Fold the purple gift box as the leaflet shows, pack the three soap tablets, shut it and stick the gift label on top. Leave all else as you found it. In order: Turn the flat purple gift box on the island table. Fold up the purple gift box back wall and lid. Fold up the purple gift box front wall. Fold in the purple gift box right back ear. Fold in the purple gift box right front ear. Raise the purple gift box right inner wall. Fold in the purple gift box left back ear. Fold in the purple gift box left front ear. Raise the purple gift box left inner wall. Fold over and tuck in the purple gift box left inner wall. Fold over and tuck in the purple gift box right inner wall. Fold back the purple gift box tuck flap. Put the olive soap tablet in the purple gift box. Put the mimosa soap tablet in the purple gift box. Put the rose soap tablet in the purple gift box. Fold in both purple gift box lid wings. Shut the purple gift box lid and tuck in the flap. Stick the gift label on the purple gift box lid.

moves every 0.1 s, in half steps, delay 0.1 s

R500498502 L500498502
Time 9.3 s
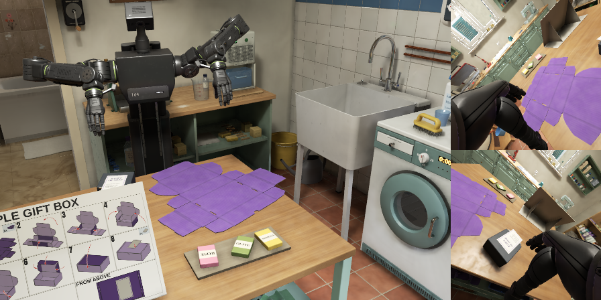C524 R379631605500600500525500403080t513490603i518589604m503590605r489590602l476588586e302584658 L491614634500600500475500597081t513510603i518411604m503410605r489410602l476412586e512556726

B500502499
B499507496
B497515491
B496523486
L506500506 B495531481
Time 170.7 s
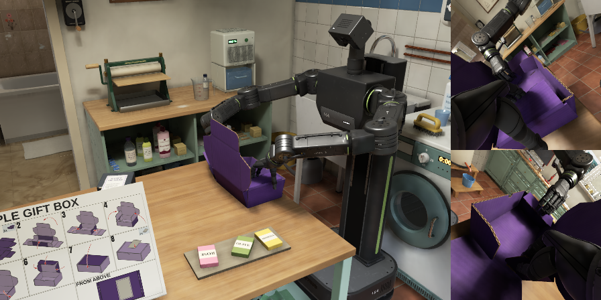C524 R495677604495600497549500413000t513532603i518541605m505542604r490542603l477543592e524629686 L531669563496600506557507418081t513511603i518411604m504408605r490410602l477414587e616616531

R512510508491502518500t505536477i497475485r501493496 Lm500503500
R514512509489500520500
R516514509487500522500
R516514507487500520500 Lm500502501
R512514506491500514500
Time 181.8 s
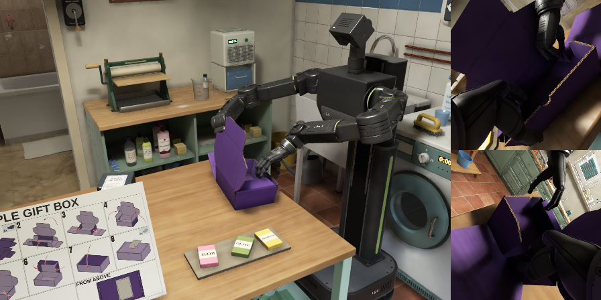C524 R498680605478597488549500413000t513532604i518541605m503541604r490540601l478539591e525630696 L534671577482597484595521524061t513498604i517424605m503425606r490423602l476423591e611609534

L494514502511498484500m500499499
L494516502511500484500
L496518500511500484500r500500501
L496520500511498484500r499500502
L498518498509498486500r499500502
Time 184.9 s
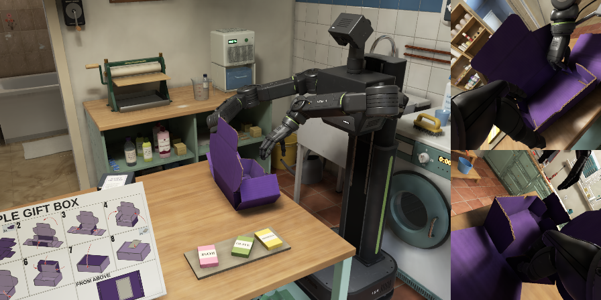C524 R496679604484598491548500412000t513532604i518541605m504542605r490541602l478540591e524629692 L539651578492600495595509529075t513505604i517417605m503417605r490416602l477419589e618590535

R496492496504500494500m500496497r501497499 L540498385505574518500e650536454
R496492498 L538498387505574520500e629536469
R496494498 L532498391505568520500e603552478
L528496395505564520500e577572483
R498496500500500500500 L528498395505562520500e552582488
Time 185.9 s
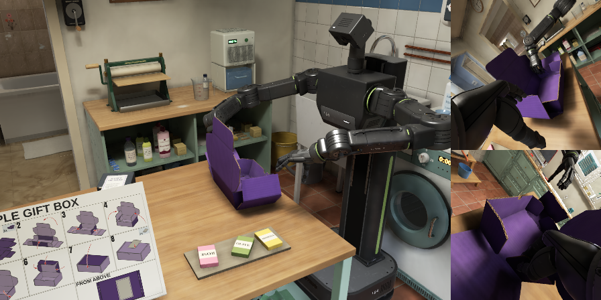C524 R494677603488599493548500412000t513532604i518541605m503542605r490541603l478540591e524628688 L551651540475595516581530450075t513505604i517417605m503417605r490416602l477418589e653610523

hold
hold
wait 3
L500498504
hold
L502498504
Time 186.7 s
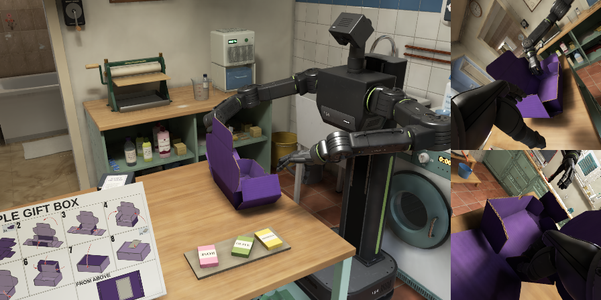C524 R494677603488599493548500412000t513532604i518541605m503542605r490541603l478540591e524628688 L551650539474595517580531448075t513505604i517417605m503417605r490416602l477418589e653610523

L502498504
hold
Rr500496498l502499499
hold
L492510494498508500500t500505499i500495499m500494500r500495500l500494497
L481526479496520498500t500506499i500494499m500493500
Rr501495498l500501500 L467544467496532496500r500495500
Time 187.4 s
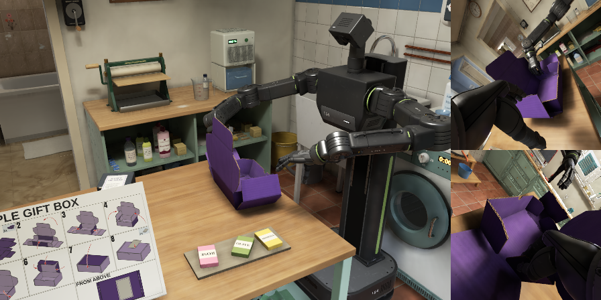C524 R495677603488599493548500412000t513531604i518541605m503542605r490541603l479540590e524628688 L550651539475595517579531446080t512507604i517414605m503414605r490414602l477416588e653610523

L460554458494538496500
L458558456494542496500
Ri496471481r501494497l498501501 L458558456494542496500
L461556471494536496500
L464552493496528496500
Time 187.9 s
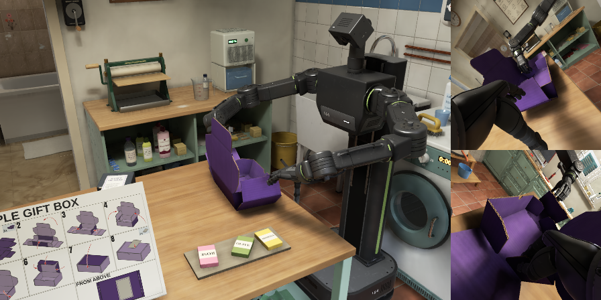C524 R494677603488599493548500412000t513531604i518540605m503542605r489541603l477542591e524628688 L542663529483597520561526425081t512511603i517411604m503410605r490410602l477413586e631617526

L473544513496518498500e435518524
Rl500499500 L481532525e459510514
L485516531496504498500
L489500536494500498500
L489490538492500496500
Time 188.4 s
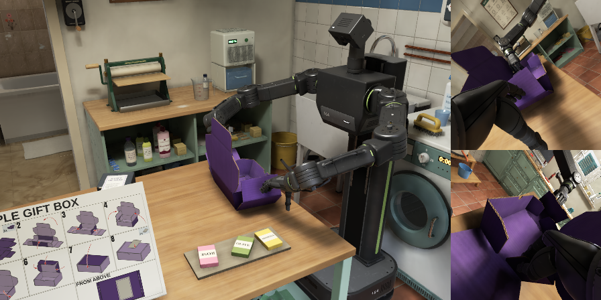C524 R494677603488599493548500412000t513531604i518540605m503542605r489541603l477541591e524628689 L537669533487597520555524420081t512511603i517411604m503410605r490410602l477413586e622619529

L489486540492500496500
L487486540492500496500
L487488540492500494500i501500500
L487490540492500494500
L489492540492500494500
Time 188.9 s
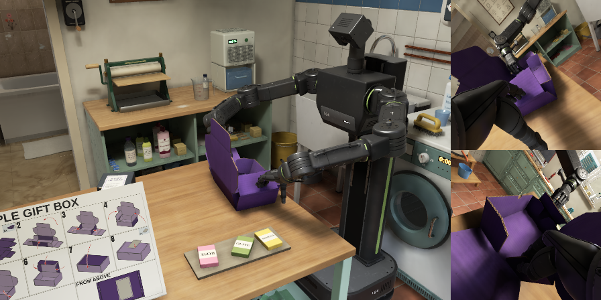C524 R494677603488599493548500412000t513531604i518540605m503542605r489541603l477541591e524628688 L535667539490598515556518419081t512511603i518411604m503410605r490410602l477413586e622617529

R504500502500500502500 L489494538492500496500
R508504504498500506500 L491496536492500496500
R510508504496500510500 L491498532e482486505
R512510504494500512500 L493500528494500496500m500499501
R514510505494500512500 L493502526494496496500
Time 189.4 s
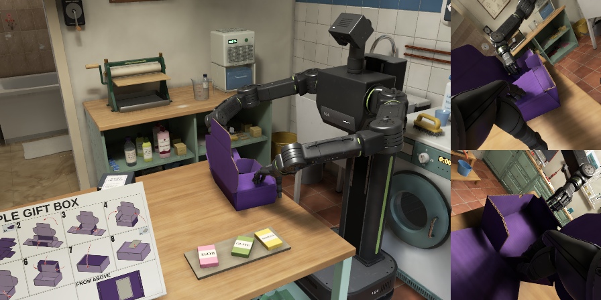C524 R495678603485599492548500412000t513531604i518540605m503542605r489540603l477541591e524628690 L533666546493599510556512418081t512511603i518411604m503411605r490410602l477413586e620614530

R514512505494500512500 L495502526492494496500
R512512504 L499504528492482494500
R508512504 L505504528494466492500m501497500
R504510504 L509502528496452490500m501495499
R502510502 L513502527498444490500m501494499
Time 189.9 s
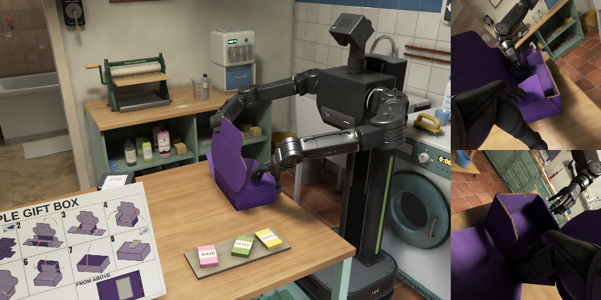C524 R497679603479597489548500412000t513531604i518540605m503541605r490540602l477541591e524630694 L532666550496600506566507425081t512511603i518411604m503414606r490410602l477413586e620611530

L513502527498440492500m501494499e520448497
L513500527498440492500
R500506502500500500500 L509500528500438494500
L507502528502438494500e500438512
L503502528504438498500m500499501e493450514
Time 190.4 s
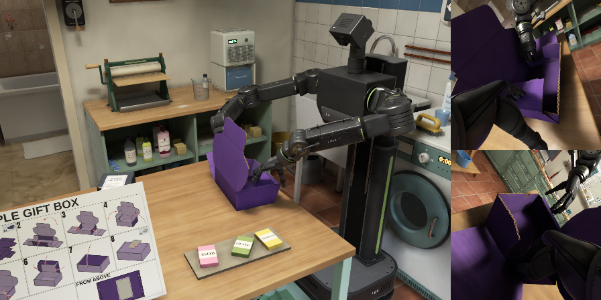C524 R497680604479597489548500412000t513531604i518540605m503541604r490539602l477541591e524630694 L534666555499600504590503458081t512511603i518411604m504408604r490410602l477413586e624601529

L503502528504440498500e494468510
L501502528504440500500e492490506
L501504530504440500500m499501501e494516498
L499506526504442506500e498534492
L499510522503448516500m499503501
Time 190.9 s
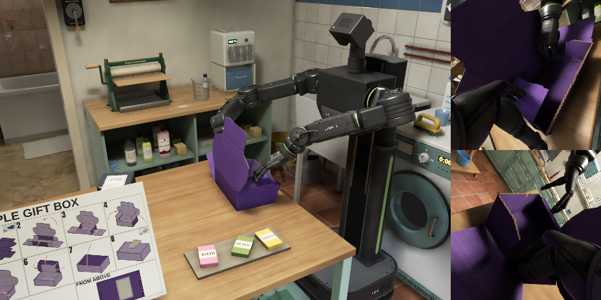C524 R497680604478597489548500412000t513531604i518540605m503541604r490539602l477541591e524630694 L535666561497600506600503497081t512511603i518411604m504407605r490410602l477413586e624594530

L499514518501458528500
L501520514499468538500m500505500
L502518510497478538500
L502514506499488530500m500505500
Lm500505501
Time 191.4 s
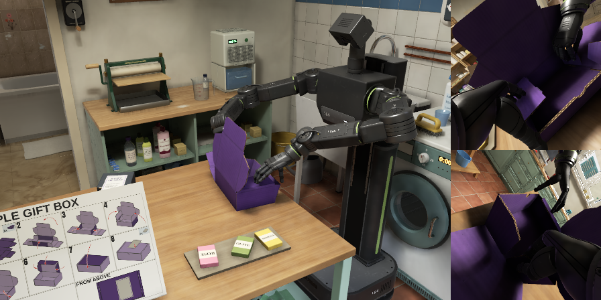C524 R497680604478597489548500412000t513531604i518540605m503541604r490539602l477541591e524630694 L534669564476597503595523522081t512510603i518411604m503408605r490410602l477413586e626605528

L500504500500498508500
L500502500500498502500m500504501
hold
hold
hold
L502498500500500502500
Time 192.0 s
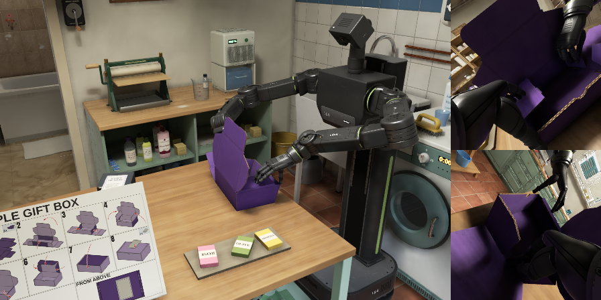C524 R497680604478597489548500412000t513531604i518540605m503541604r490539602l477541591e524630694 L534669564471596502593528523081t512511603i518411604m504410605r490410602l477413586e627609527

L502496500498500506500
L500492498498500510500m499504501
L500492500498500512500
L500494500m500499500
Lm500497499
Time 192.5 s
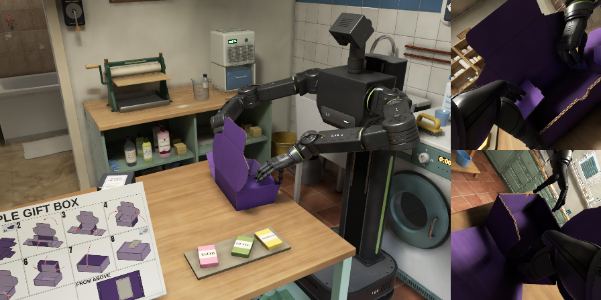C524 R497680604478597489548500412000t513531604i518540605m503541604r490539602l477541591e524630694 L534668564466594501591533523081t512511603i518411604m503414606r490410602l477413586e629611526

hold
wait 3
L500500500
L500500498
hold
hold
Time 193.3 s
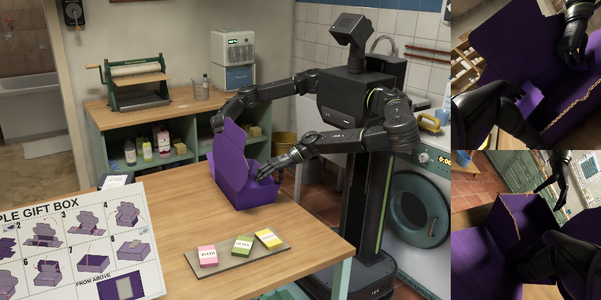C524 R497680604478597489548500412000t513531604i518540605m503541604r490539602l477541591e524630694 L534668563465594501591534523081t512511603i518411604m503411605r490410602l477413586e629612526

hold
Rt504535479m500499499l501499500 L498500500498500502500t500497501i499507501m500504500r500503500l500502501
L496500500498500504500t500495501i499508501m500506500r500506500l500503502
L494500500498500506500i500506501
L492498500500500508500t500495500m500504500r500505500
L492498500500500508500t500491502i500504501m500502501r500507500l500505502
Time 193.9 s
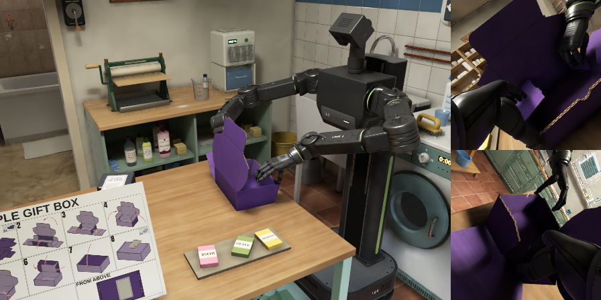C524 R497680604478597489548500412000t513531604i518540605m503541604r490539602l478540591e524630694 L533668563463593500590536523076t512506604i518419605m503417605r490416602l477416588e629613526

L492498500500500508500t500483503i500509501m500503501l500506503
L494500500498500508500t500498500i500499500m500501500r500499500l500501501
Lt501502499r500497500
Lt501506499i500497499r500499500l500499500
Lt501503499i500498499r500499500l500499499
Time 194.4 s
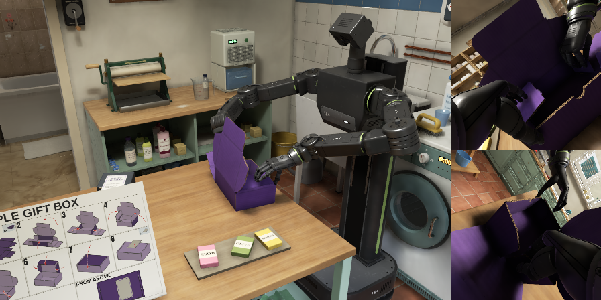C524 R497680604478597489548500412000t513531604i518540605m503541604r490539602l478540591e524630694 L532668563459591499589540522069t512501605i518420606m503419605r490419602l477419589e629614526

L500500500500500502500
hold
hold
hold
L498502502498500498500t500497500i500502500r500504500l500503502
L496504502498500494500t500487501i500507501m500503500
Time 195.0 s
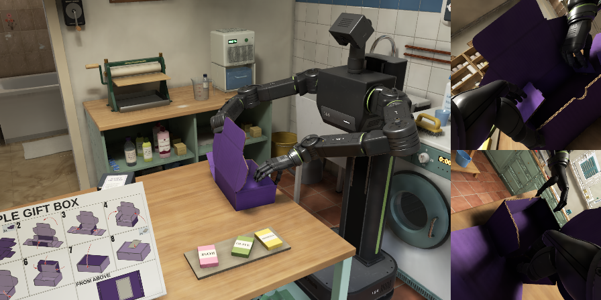C524 R497680604478597489548500412000t513531604i518540605m503541604r490539602l478540591e524630694 L531668563458591499588541522072t513503604i518419605m503419605r490418602l477418589e629615526

L496506502496500492500t501474500i499514501m500507500r500506500l500505502
L496506502496500490500t502465497i499518501m500510500
Re500504494 L496508504496502490500t502479498i500510500m500505500e480482507
L498510504496502490500i500510498m500509499r500504500l500503501
L498510504496502490500t500501500i501506499m500510500r500510500l500509501
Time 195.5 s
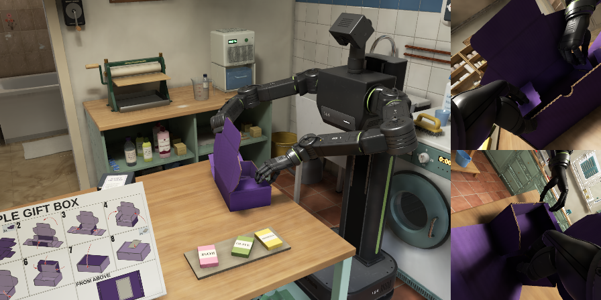C524 R497680604478597489548500412000t513531604i518541605m503541604r490538601l478540591e524630694 L531669563462593498590537521033t513477604i517434606m503427605r490425602l477424591e627613527

L498512504496500488500t500503500m500509500r500514500l500514501
L498514504496500488500t500504500i500501500r500513500l500513500
L500512502498500488500m500504500r500511500l500509499
Lt500517501i500484500m500487500r500488500l500487499
L502506500l500481498
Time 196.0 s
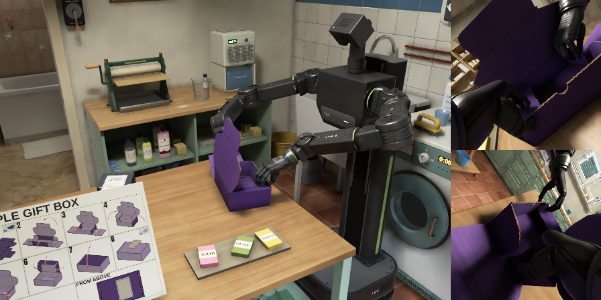C524 R497680604478597489548500412000t513531604i518541605m503541604r490538602l478540591e524630694 L531671563469595496593531520029t512480604i517440605m503437605r490438602l477440592e624611528

L502504500500500498500t500503500i500499500m500501500r500497500l500490500
Lt500501500i500502500m500502500r499501499
Lt500505500i500497500m500498500r499497499l500499500
Lt500509500i500492500m501493500r499492499l500495499
Lm501492500
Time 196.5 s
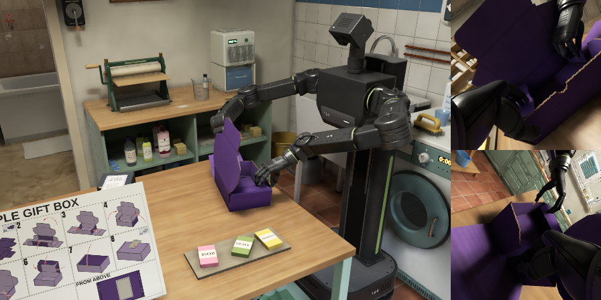C524 R497680604479597489548500412000t513531604i518541605m503541604r490538602l478540591e525630694 L531672563471595495593530520051t512492605i518429606m503428605r489428602l476426592e623610528

Li500497500r500498500
Lm500497500
hold
hold
L500502502m499500500
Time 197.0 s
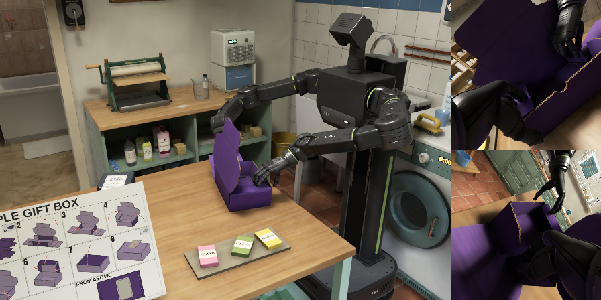C524 R497680604478597489548500412000t513531604i518541605m503541604r490538602l478540591e525630694 L531672563471596496593530520065t512499605i518423606m504420605r489422602l477423591e623610528

R502506502500498500500 Lm499501500 B501502498
L502502504 B501503497
R502506502 L504500504500498500500m500502500 B501505496
R502506504500498500500t502535480i496470480m500499501l500499500 L506500504 B502506495
R502506504500496498500 L508500506500496500500m500502500 B502508493
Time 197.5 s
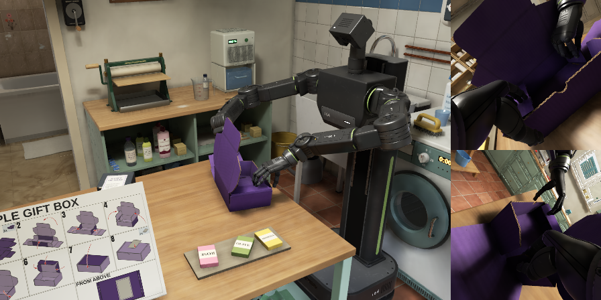C524 R497680604478597488547500412000t513531604i518541605m503541604r490539602l478540591e525630694 L530672563470595496593530519065t512499605i518423606m503421605r489422602l477422591e622610527

R502506504 L508502506 B503509492
R502506504502494498500 L510502508500496498500m500502500 B503510491
R504506504502494500500 L510502508500496498500m500503500 B504511491
R502506504502494500500m501499499l500499500 L512500510500494498500 B504512490
R504506506500494500500 L512500510500494500500 B504513488
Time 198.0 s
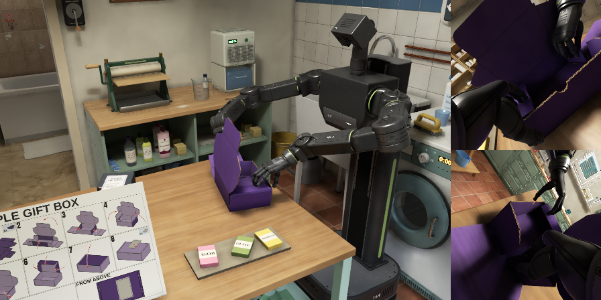C524 R497680603478597488548500412000t513531604i518541605m503541605r490538602l478539591e527630693 L530672563471596496594530519064t512499605i518423606m504421605r489422602l477422591e620611523

R504506504500494500500 L514500513502492500500m499503501 B504513487
R504506506500492500500 L514502513 B504514487
R504506508500492498500 L513502515500492500500m499503501 B505515487
R504506508500492498500 L515502515500492500500 B505516486
R504506506502492498500m500498499 L515502515500492498500m500504500 B505517485
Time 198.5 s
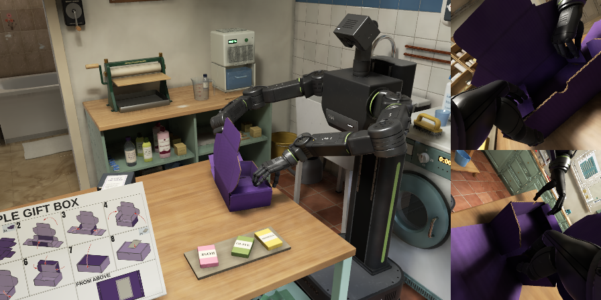C524 R497680603478597488547500412000t513531604i518541605m504541605r490539602l477539591e531631691 L530672563470595496594530519064t512499605i518423606m503422605r489422602l477422591e615612517

R504506506502492500500 L515502515500492498500 B505517485
R504506506502492500500 L515502515500492498500 B505517485
R504506506500492500500 L515502515500492500500e486498509 B506517485
R504506508500492500500 L517502517500492500500e488500506 B506517484
R504506506500492498500 L517502515500492500500e490500506 B505517484
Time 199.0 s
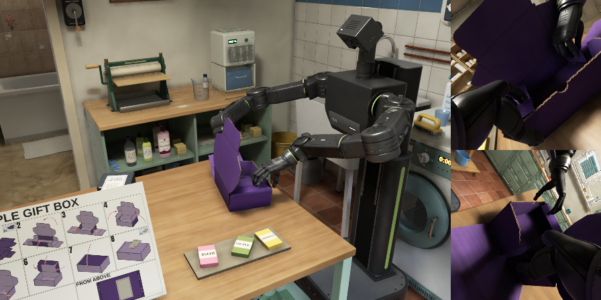C524 R497680603478597489547500412000t513531604i518541605m504541605r490539602l477538591e534631688 L530672563470595496594530518064t512499605i518423606m504422605r489422602l477422591e608612511

R504506506500492498500 L515502515500492498500 B505517485
R504506508500492498500 L515500515500492498500 B505517486
R504506506500492500500 L515502515502492498500 B505516486
R504506506500492500500 L513502515502492498500 B505515486
R504506506502492500500 L515502515500492500500 B505514487
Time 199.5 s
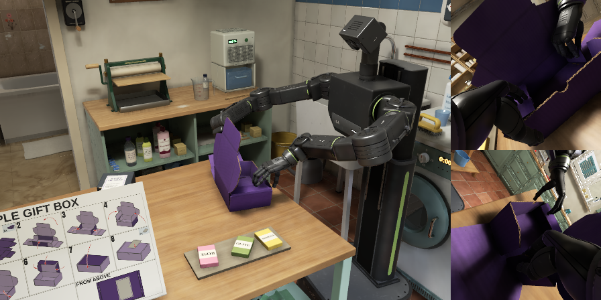C524 R497680603478597488547500412000t513531604i518541605m504541605r490539602l477539591e538631685 L530672563471595496594530518064t512499605i518423606m504423605r489422602l477422591e600613505

R504506506502492500500 L514502513500492500500 B504514488
R504506506 L514502513 B504513489
R504506506500494500500 L512502510500494498500m499503500 B504512489
R504506504500494498500 L512500510 B503511490
R502506504500494498500 L510500510500494498500 B503510491
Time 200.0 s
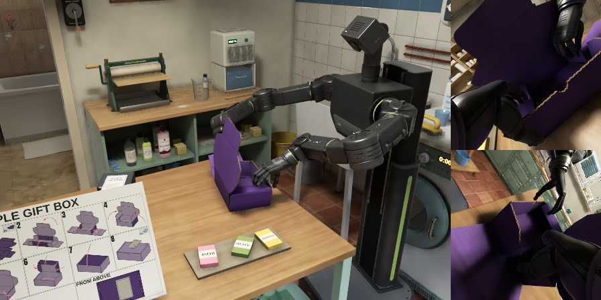C524 R497680603478597489547500412000t513531604i518541605m504541605r490539602l477539591e542631683 L530672563471595496594530519064t512499605i518423606m503423605r489422602l477422591e591614501

R502506504 L510500508 B503508493
R502506504500496500500 L508502506 B502507494
R502506504500496500500t502535479m500498498r501498499 L506502506500496500500 B501506495
B501504496
B501503497
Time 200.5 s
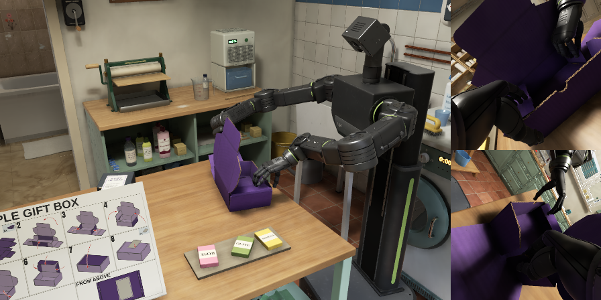C524 R497680603478597488548500412000t513531604i518541605m504541604r490539602l477538591e543631681 L531672563471595496594530519064t512499605i518423606m503422605r489422602l477422591e588614500

L502502502
Lm500503501
hold
Rm500498500r500499499
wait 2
R502500500500500500500 L500500500t500501500i500499500m500502500r500499501l500498499
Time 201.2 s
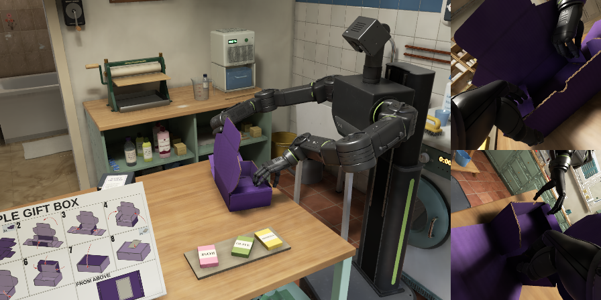C524 R497680603478597488548500412000t513531604i518541605m504541605r490539601l477538591e543631681 L531672563470595495593530519064t512499605i518423606m503423606r489422602l477422591e587615500

R502502500 L500502500500504498500t500507500i500493500m500495500r500493501l500493497
R502506500 L500504498500508496500t500511499i500489499m501488500r501489500
L502506498502510496500i500491499m501486500r501490500l500493497
L502506496502512494500t500505499m501488499l500495497
L502506492500518494500r500498500
L502506488500526494500m500497499
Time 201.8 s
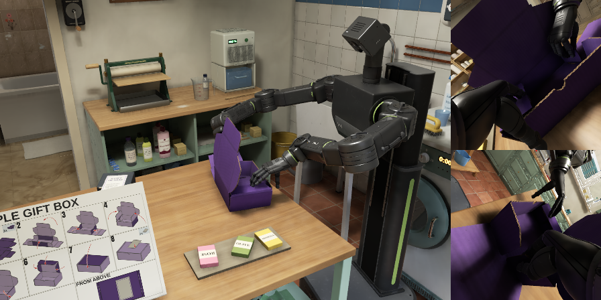C524 R497680603478597488547500412000t513531604i518541605m504541605r490539601l477538591e543631681 L531673563473596498595527513081t512510603i518412605m504406605r490409602l477415587e589614498

L503506484498538494500
L501506480498548492500m499501500
L499506476498554492500m499502500r499501500e551472464
L497506474498556492500m499503500r499502500e547468470
L495506472498558492500m499504501e541462476
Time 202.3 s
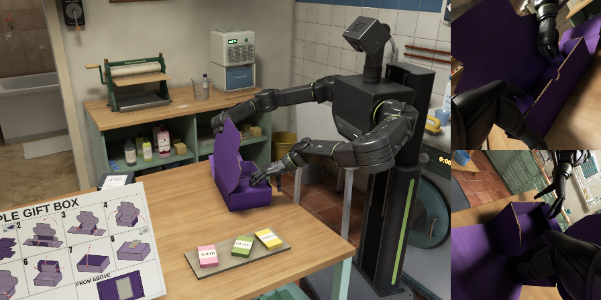C524 R497680603478597488547500412000t513531604i518541605m504541605r490539601l477538591e543632681 L531674560477597503596523483081t512510603i518412605m503407604r490409602l477415587e598610491

Rm500498498r500499500 L491504472498558492500e529452485
L489502472498558492500m500504501r499502501e514446499
L487502473498556492500e498438510
L487504477498552494500m500505501e481422527
L487502479500546494500e462404549
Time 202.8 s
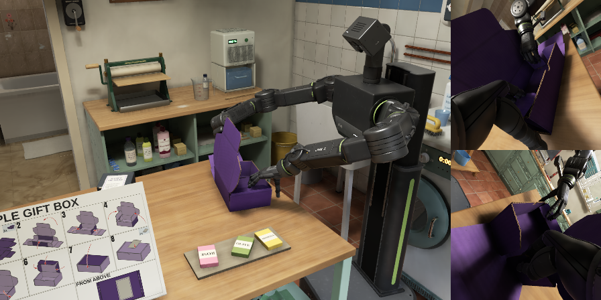C524 R497680603478597488547500412000t513531604i518541605m504541604r490539602l477538591e543632681 L530674555483598509584519450081t512510603i518412605m503408604r490410602l477414587e602603490

L487500483500532496500m500505501r499502501e460412553
L486498487r499502501e475452531
L490500492498506500500m500505501e498502500
Lm500504501e513550476
Ll499498499e525576463
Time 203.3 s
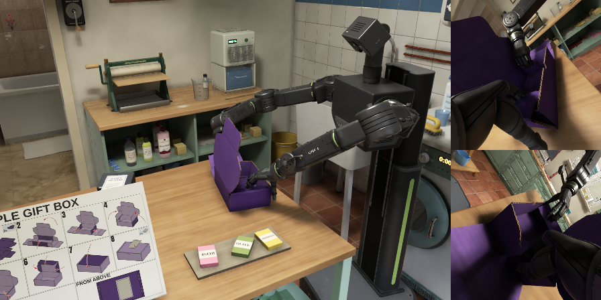C524 R497680604478597488547500412000t513531604i518541605m504541604r490539602l477538591e543632681 L528674553486598512574518435081t512510603i518412605m504411605r489411602l477414587e598591495

L502502498r499500501e529584463
Lm499502501e531586467
L498502494498504498500e521580479
L489502486496522498500e508574490
L479502479496542496500r500500499e492562502
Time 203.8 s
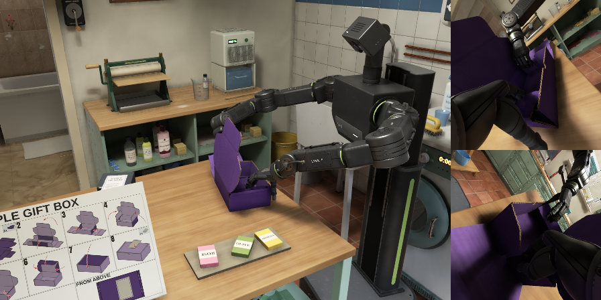C524 R497680603478597488547500412000t513531604i518541605m504541604r490539602l477538591e543632681 L527674553487598511573517434081t512510603i518412605m504411606r489410603l476412586e603606489

L473504477496554496500e475552513
R500506500 L471502479498558496500
L471502483498554496500m498503501
L471502485498548496500i500498499
L470502489496540498500
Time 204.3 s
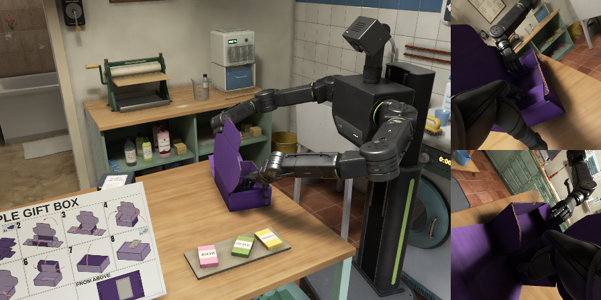C524 R497680603478597488547500412000t513531604i518541605m504541604r490539602l478538591e543632681 L522674548493599512544514411081t512511603i518412605m504410605r489410602l476412586e598617491

L472500491496532498500m498504500
L482500493498520498500
Li499497499
L496502498
L500502500498502500500
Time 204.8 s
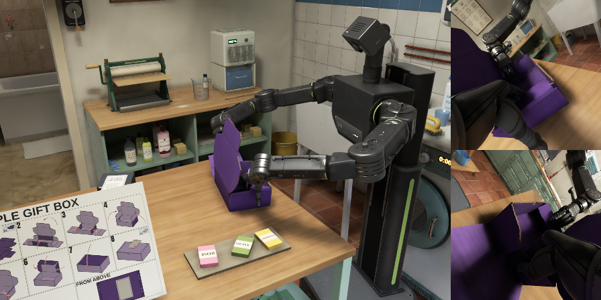C524 R497680603478597488547500412000t513531604i518541605m504541604r490539602l478538591e543632681 L518674547496599512531513406081t512511603i518411604m503411605r489410602l476412586e593620495

hold
Lt500496501i500502501r501501500l500501500
L498502502t500491501i501506501m500501500r501505500l500503502
L496504506498502500500t500491501r500505500
L494506510496502498500t500494500i500499500r500505500
L494506512496504498500t500495500r500505500l501503501
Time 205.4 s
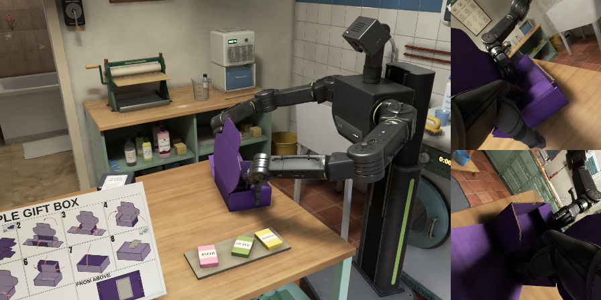C524 R497680603478597488547500412000t513531604i518541605m504541604r490539602l478538591e543632681 L518674547496599512530513405078t513503604i518413604m503411605r490414602l476414587e593620496

L494506512496504498500t500494500r500500501l501504502
L494506512496504500500t500494500r500499500l500502501
L495506514496504500500t500493500
L495506514496504500500t500492500l500503502
L495504514496504498500t500490500l500505502
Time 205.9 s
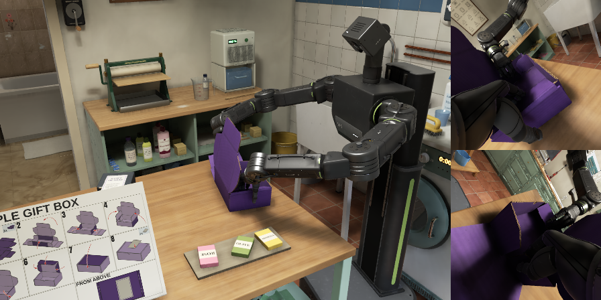C524 R497680603478597488547500412000t513531604i518541605m504541604r490539602l478538591e543632681 L517675550497599510527510404069t513493604i517411604m503411605r490415602l477419589e590620498

L493504514496504498500t500490500
L493504514496504498500t500491500l500503501
L493504514496504500500t500493500l500507501
L496508510i500502501m500502501r500501500l500497499
L498514508496502498500t500489498i500505502m500504501r500502500l500492497
